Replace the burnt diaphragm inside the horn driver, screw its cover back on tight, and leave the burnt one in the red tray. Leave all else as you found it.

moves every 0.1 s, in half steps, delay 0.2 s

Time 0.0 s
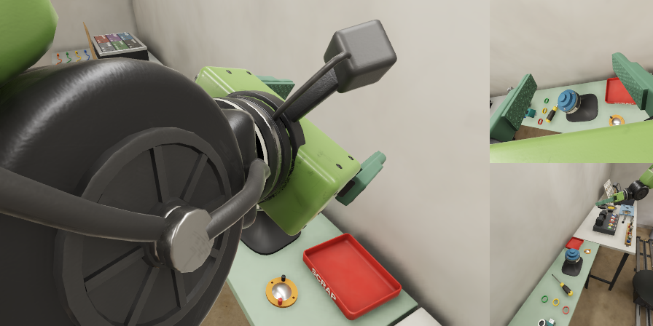C534 R521538320555530578568539438104e430430222

hold
B500499504
B500498513
B500495525
B500492537
B500490548
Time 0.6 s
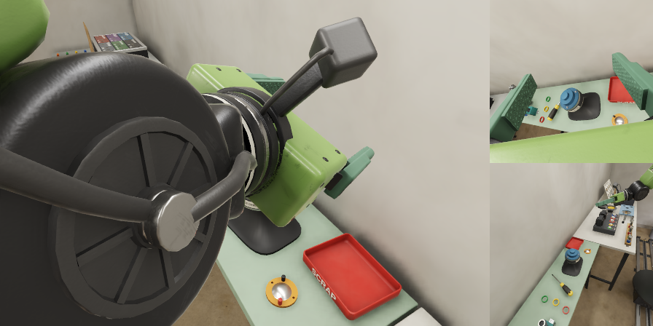C534 R516538325552530580570539440104e429430223

B499489558
B498487565
B498485570
B497485574
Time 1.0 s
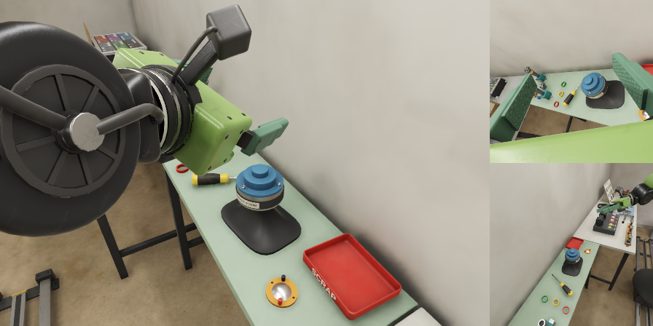C534 R491538342537530588579539453104e423430227

B495485575
B495486574
B495487571
B494488565
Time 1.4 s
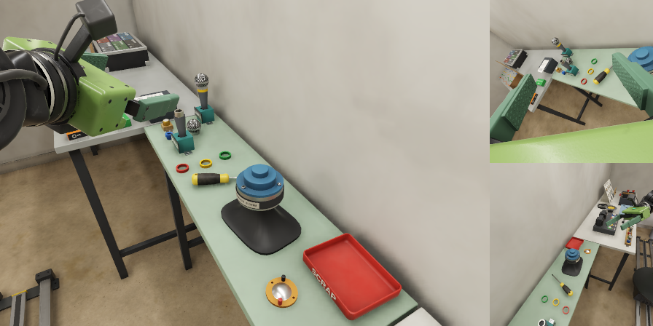C534 R454538356517530594588539472104e413430229

B494490558
B495492549
B496494538
B497496526
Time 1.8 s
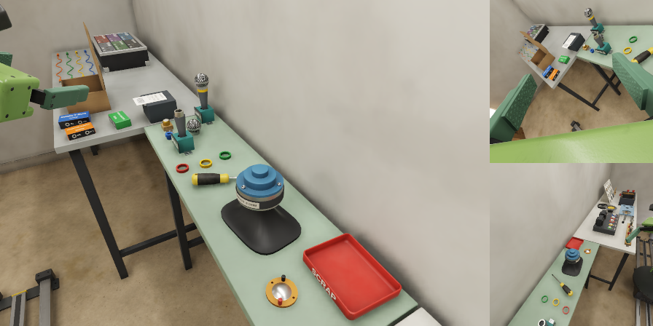C534 R421538362499530595591539488104e404430229

B498498514
hold
hold
hold
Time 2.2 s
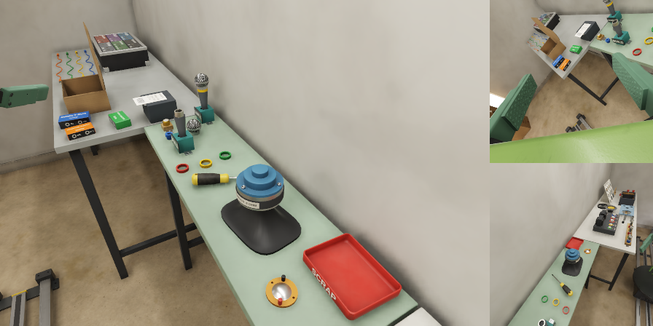C534 R411538362494530595592539493104e401430229

hold
hold
R513502514494504503460
R529508531486508508460
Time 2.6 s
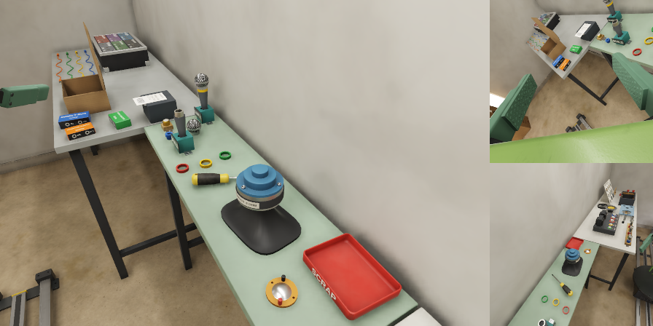C534 R411538362494530595592539493104e401430229

R549520552476514514460
R563532567468522516464
R572548575463528516500
R570558571462530513500
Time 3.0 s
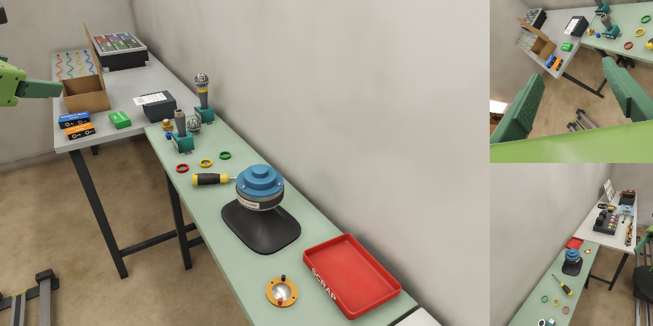C534 R421542372501546589586545477064e404432235

R551550551472524509500
R531534530481516505500
R523524520486512504500
R522526522487512502500
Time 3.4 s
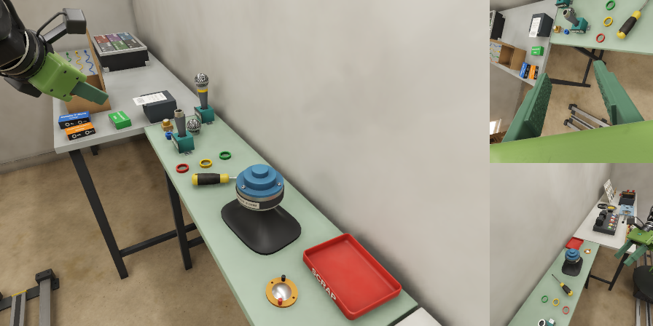C534 R433552384511564576577543452056e407438249

R522528522487512502500
R524528523487512502500
R530536529486516501500
R533546531484520500500
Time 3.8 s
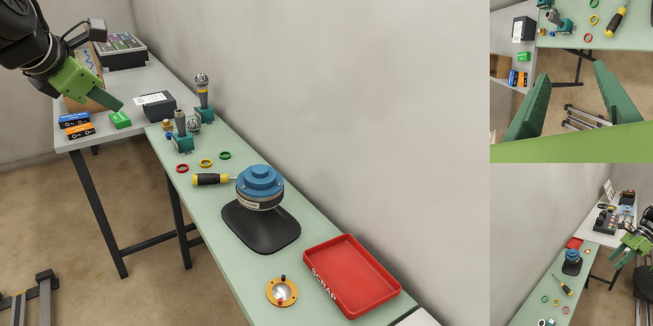C534 R437559389516571568571539442056e408442256

R536552533484522500500
R541562538482526499500
R548578544477532496500
R551594551476538493500
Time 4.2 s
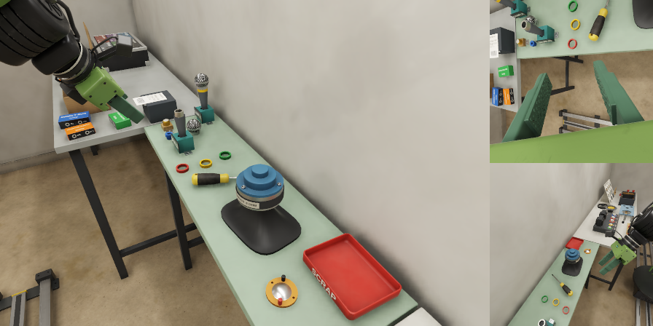C534 R445570396526580554560531426056e411451271

R551596548477540491500
R548594544479538488500
R545594542483536485500
R541592540487534483500
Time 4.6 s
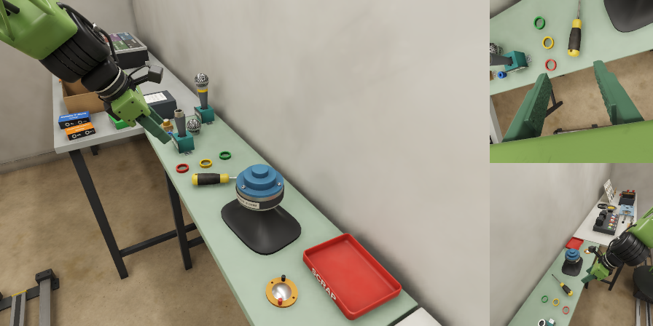C534 R457591406544585529537513408056e413470295

R539588537489534482500
R531574530493528484500
R520552521495518488500
R510526511497510494500
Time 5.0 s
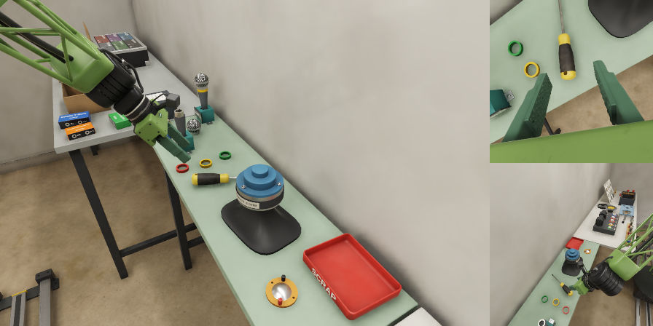C534 R465610414558581509514502401056e413492314

R504510505
R502502501
hold
hold
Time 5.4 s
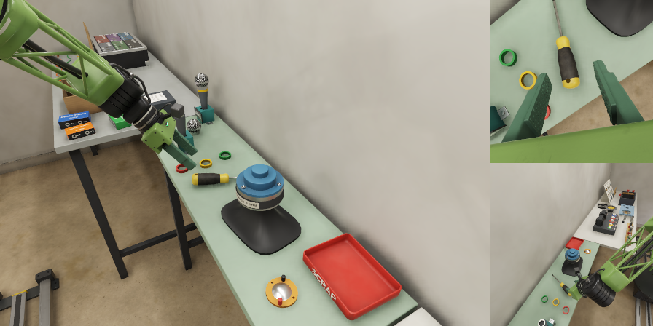C534 R467613416561579505509500400056e414498318

R509514505500500500496
R517528510
R528548516500498500500
R531558518
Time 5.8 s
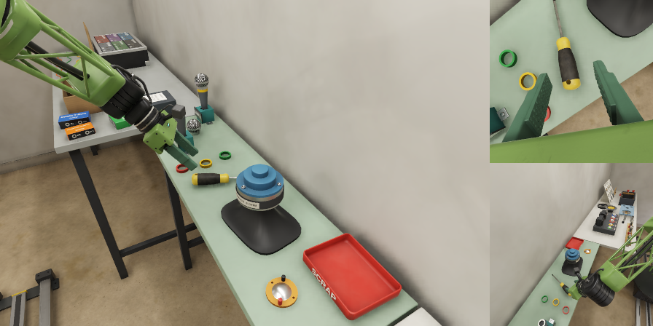C534 R469616417561579505509500400052e415500320

R527562513501498498500
R515554506
R505540503
R504530500
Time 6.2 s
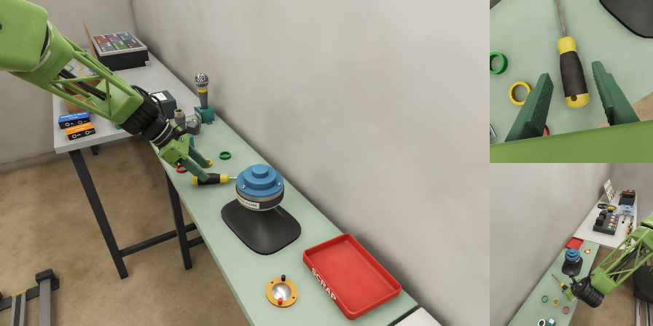C534 R474629420561579507510500401052e419509325

R503518499
R500506500
hold
R500500500500500500460
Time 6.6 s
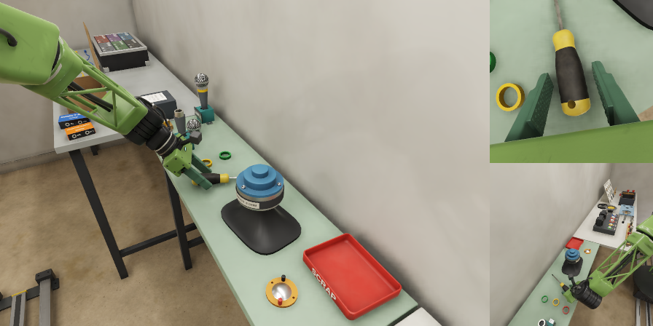C534 R475633420561579507510500401052e419512326

R500500500500500500460
R500500500500500500460
R500500500500500500460
R500500500500500500467
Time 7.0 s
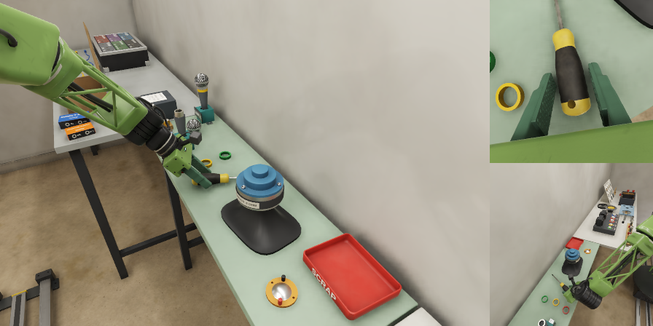C534 R474633420561579507510500401033e419512326

hold
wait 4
R502498501
hold
hold
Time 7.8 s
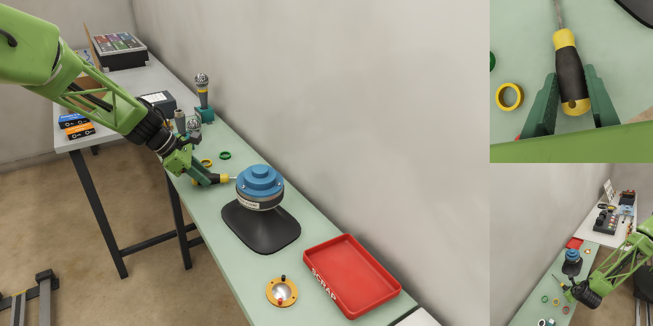C534 R475633420561579507510500401032e419512326

hold
R500486500500496500500
R499476497500492500500
R500480493500486500500
R499494490500482500500
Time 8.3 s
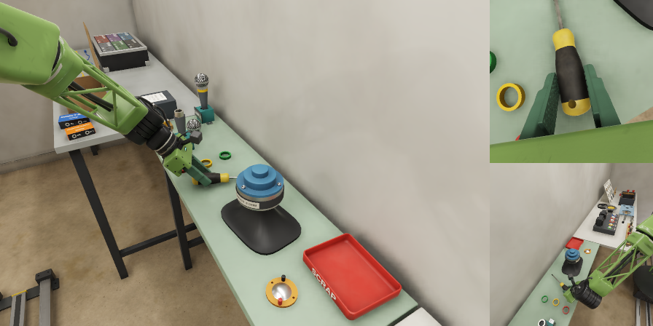C534 R475631420561579508512500401032e419509325

R500500488500478500500
R500498488500478500500
R500500488500478500500
R500500488500478500500
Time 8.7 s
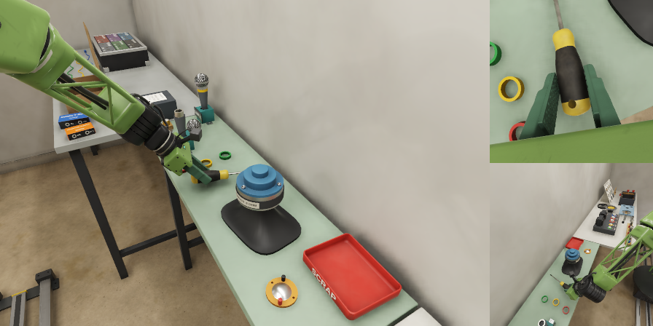C534 R475630418559579517527500404032e420504321

R502498489500478500500
R501504491500480500500
R500514493500488500500
R499518497500494500500
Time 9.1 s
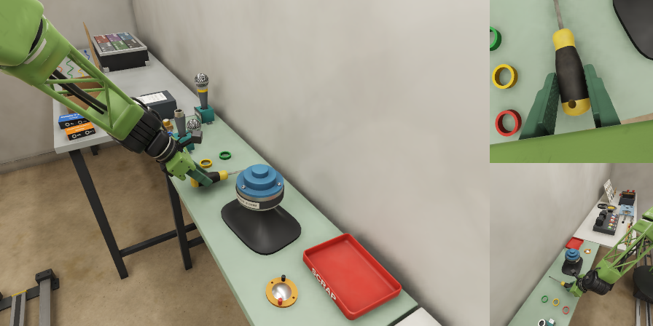C534 R475630415555579526543500410032e422499317

R500514500
R500508500500500500515
hold
hold
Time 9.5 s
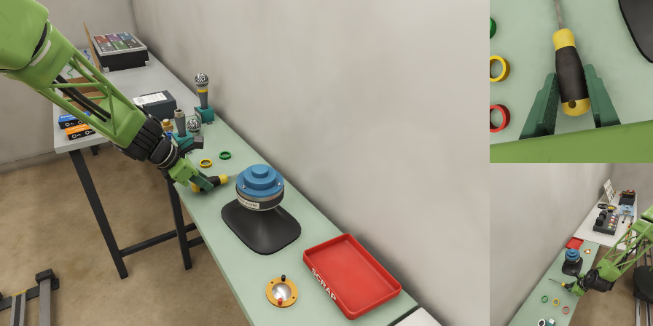C534 R475633415554579529547500412032e423500318

hold
hold
hold
R501498498502500492500
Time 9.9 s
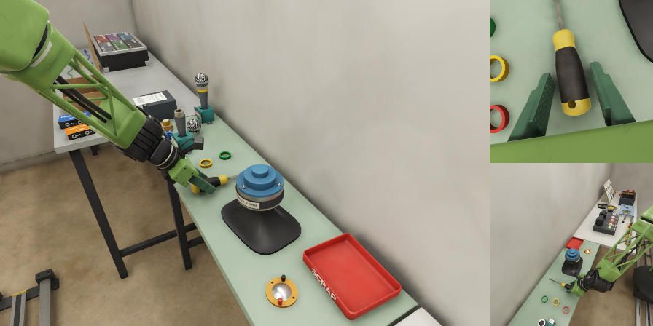C534 R475633415554579529547500411047e423500318

R503498499507500483500
R503498502511500477500
R505496503514500471500
R505496503517500466500
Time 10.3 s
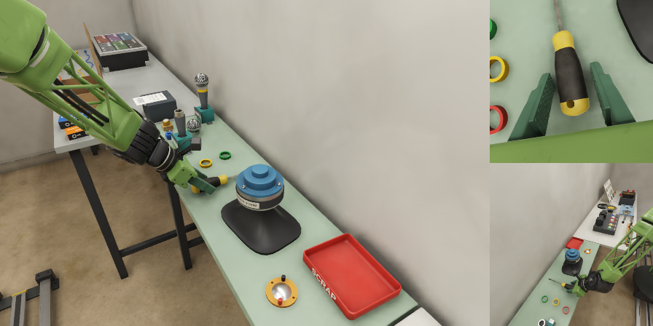C534 R475633415560573531547500412047e420501319

R505494503520500461500
R504494505524498459500
R503494502523498456500
R503494502522500458500
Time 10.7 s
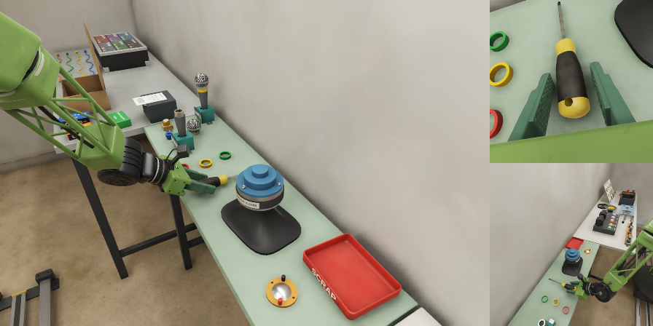C534 R476632415577550540547499412047e416508324

R503496502521500459500
R503494502519500463500
R503498499515502474500
R501498498509502484500
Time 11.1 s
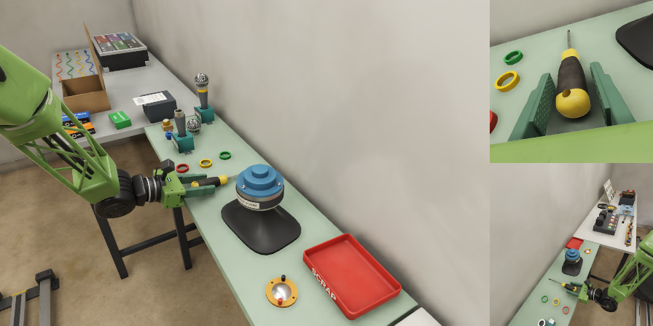C534 R477631416587518547548500412047e414520331

hold
R503500499500500496460
R503500499499500497460
R501502498500500500460
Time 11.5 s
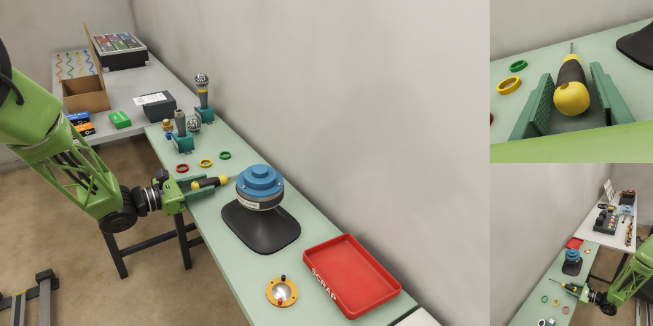C534 R477630416588506547547500412047e414524333

R500500500500500500466
hold
R500500500
hold
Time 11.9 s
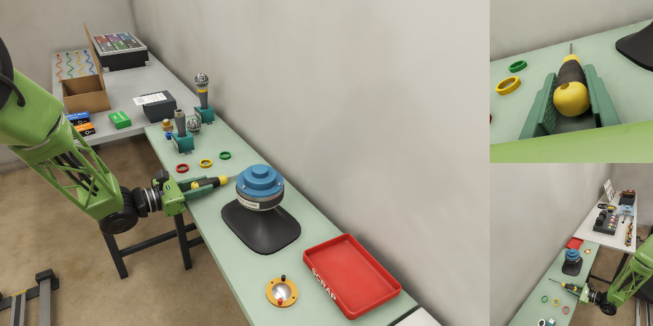C534 R477630416588506547547499412033e414524333

hold
R500480500
R499458502503502502500
R493438508520514509500
R488428516536526518500
R484426519546532524500
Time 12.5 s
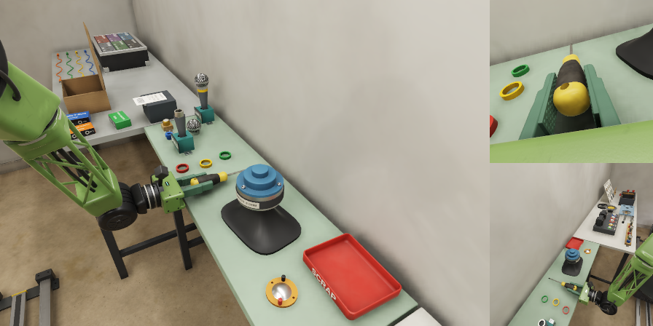C534 R477624416589506546545503411032e412519331

R485426517553536528500
R490430513555538529500
R492430507554536531500
R495430501554536531500
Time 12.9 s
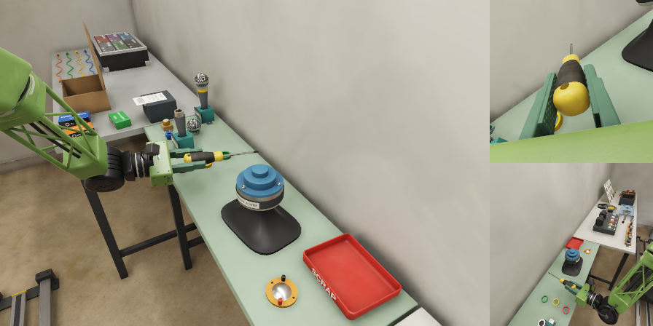C534 R474608420596511524518542411032e405513329

R499426495554538531500
R504430489551538532500
R507430483551538532500
R510432478549540531500
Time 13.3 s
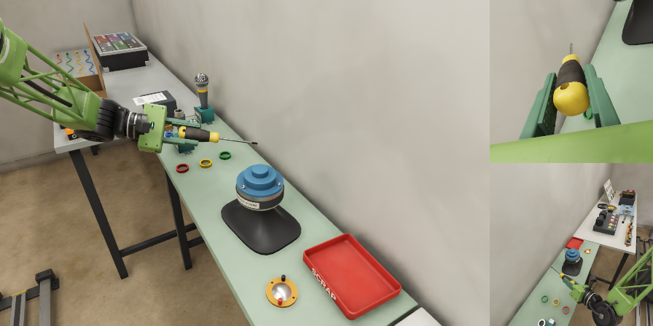C534 R473593420596529505480575436032e405504323

R515432474548542533500
R522436466547544534500
R525438461545544533500
R529442459544546532500
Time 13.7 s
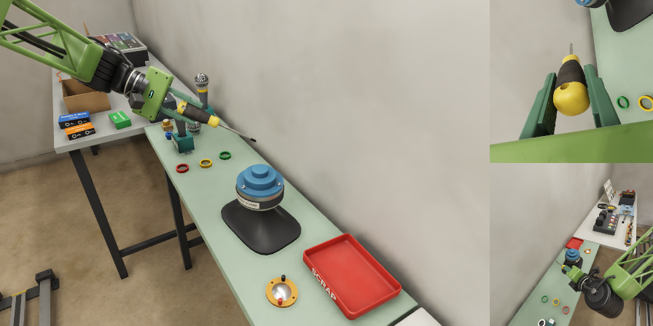C534 R476578414584553491446582479032e410493315

R531446455543548534500
R535452451540548535500
R537456448537550536500
R541464445534552536500
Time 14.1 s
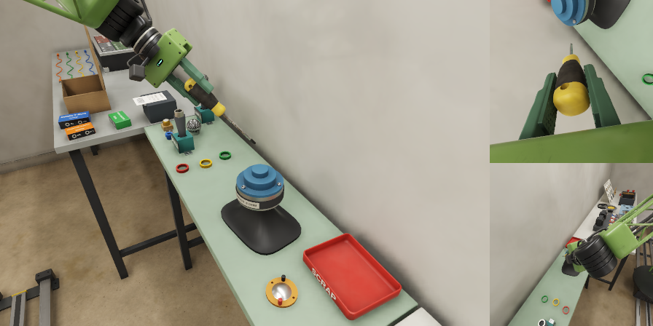C534 R482566405563576487428564528032e421481304

R542468444532552537500
R543476442527554537500
R544482440524556537500
R545492443523554536500
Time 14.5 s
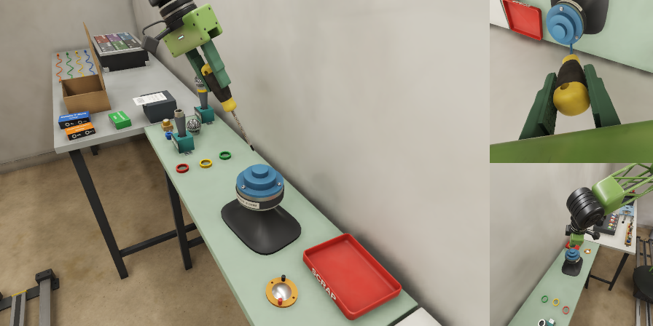C534 R491557393534593490435532569032e434472291

R543496446519550534500
R533500459513538526500
R521502473509526517500
R508502486504512509500
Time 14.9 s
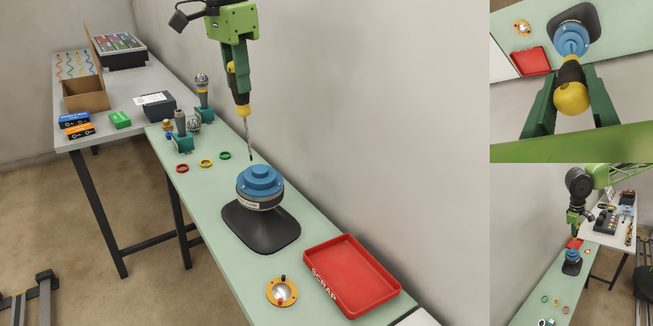C534 R500555381506600498463504593032e446468281

hold
hold
hold
R497500498500534500500
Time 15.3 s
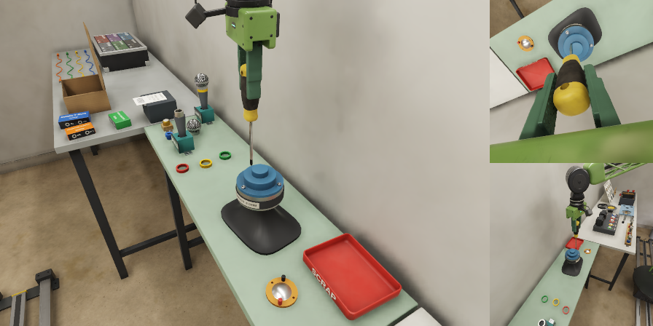C534 R502556378500600500470500595032e448467279

R493500496500568500500
R489502491500580500500
R487506490500580500500
R487508490500580500500
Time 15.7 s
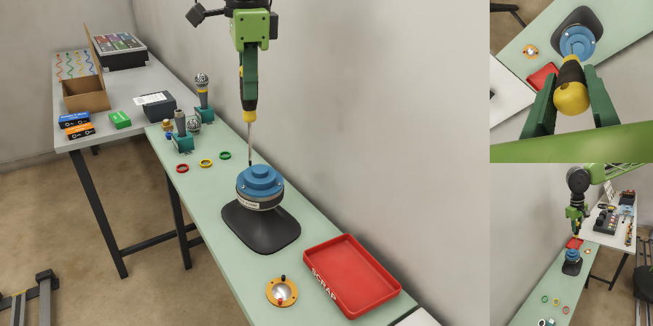C534 R501556378500600500503500600032e447466278

R491510492500580500500
R492512493500578500500
R498514496500578500500
R499512497500580500500
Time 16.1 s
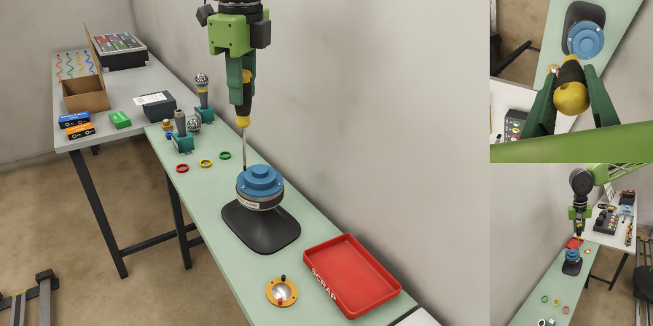C534 R498558376500600500560500580032e445465277

R501510498500574500500
R500504500500546500500
hold
hold
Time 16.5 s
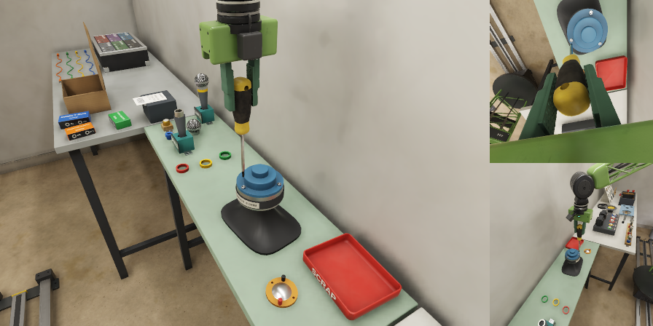C534 R498561375500600500593500536032e446465277

R500500500500500500500
hold
R500502500
R500508500500502500500
R501516503500504500500
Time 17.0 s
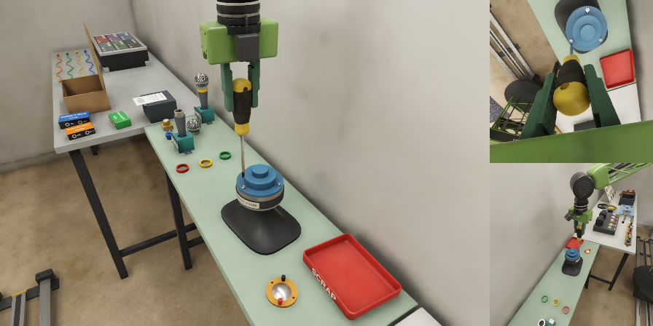C534 R498561375500600500594500533032e446465277

R501520503498504499500
R501520503500504500500
R499516502500502500500
R500512500
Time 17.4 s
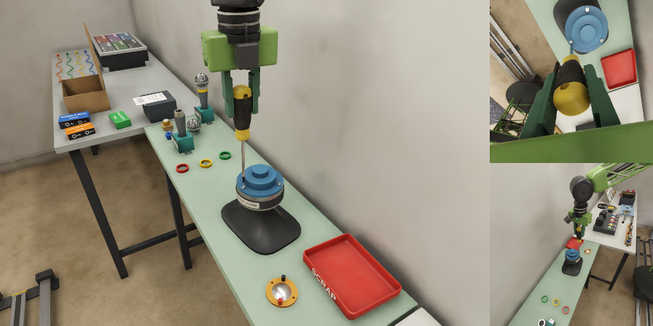C534 R498565376500600500595500531032e446466279

R500508500
hold
hold
hold
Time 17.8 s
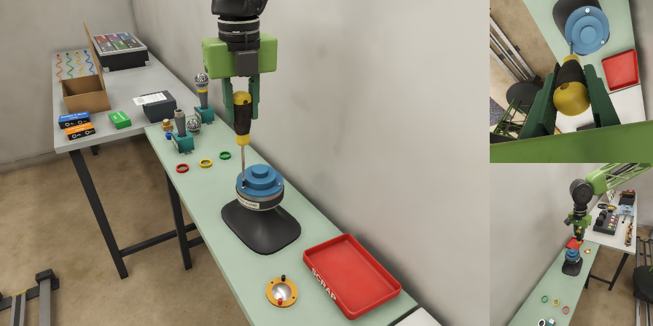C534 R498567376500600500595500530032e446467279

R500508500
R500516500500494500500
R500514500500466500500
R500514500500436500500
R500512500498424499500
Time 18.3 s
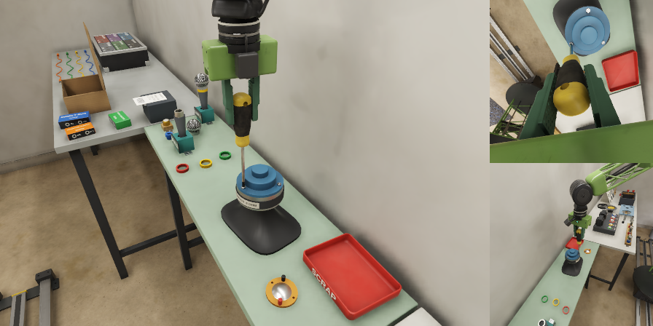C534 R498568376500600500593500536033e447467280

R500512500498420499500
R500512500498418499500
R500512500500420500500
R500512500500420500500
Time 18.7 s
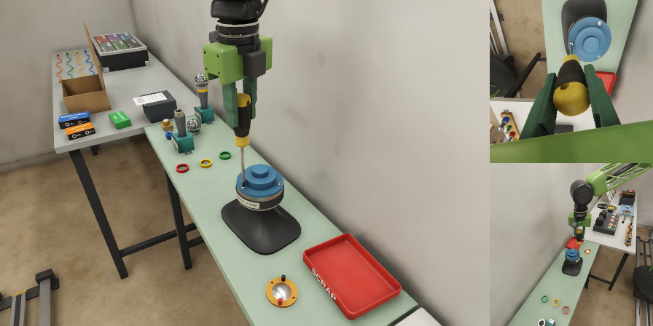C534 R498568376500600500559500581032e446467279

R500512500498418499500
R499512502498420499500
R500512500500420500500
R500512500499418502500
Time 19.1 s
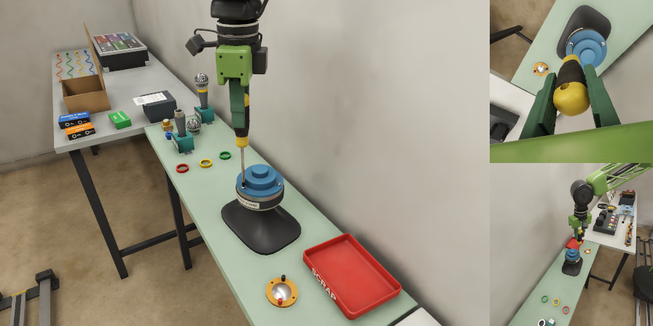C534 R497568376500600500502500600032e446467279

R502512501500420500500
R500512500500420500500
R500512500500420500500
R502512501500420500500
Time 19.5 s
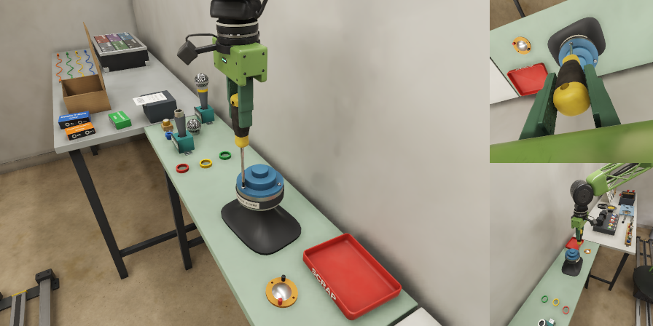C534 R497568376500600500445500583032e446467279

R502512501500418500500
R500512500500418500500
R500512500500420500500
R502512501499420502500
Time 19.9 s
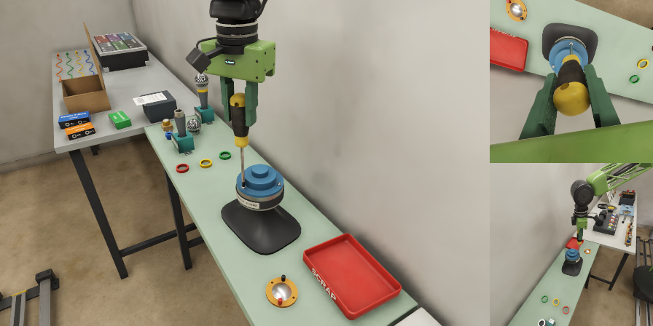C534 R497568375500600500407500536032e446466279

R502512501499420502500
R500512500500420500500
R500512500500418500500
R502512501499418502500
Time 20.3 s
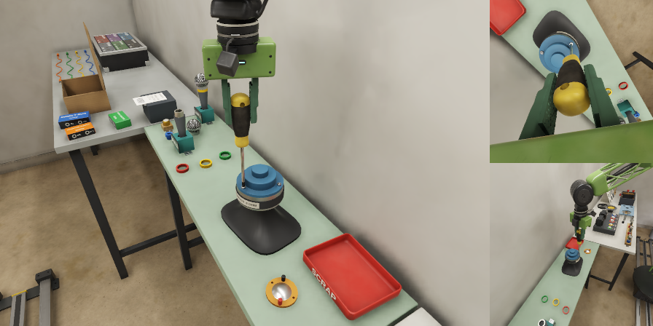C534 R498568375500600500403500477032e446466279

R502512501499420502500
R500512500499420502500
R502512501499420502500
R502512501499420502500
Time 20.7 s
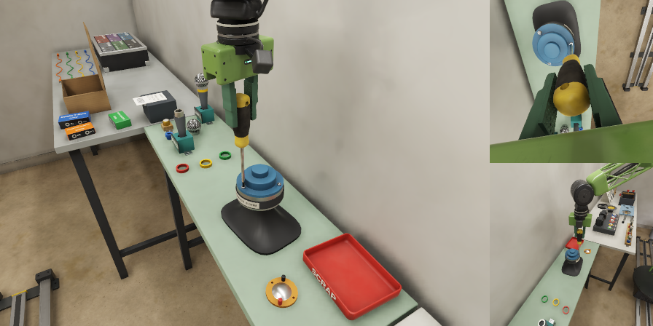C534 R498568375501600500434500425032e446466279

R500512500499418502500
R500512500500434500500
R500512500499466502500
hold
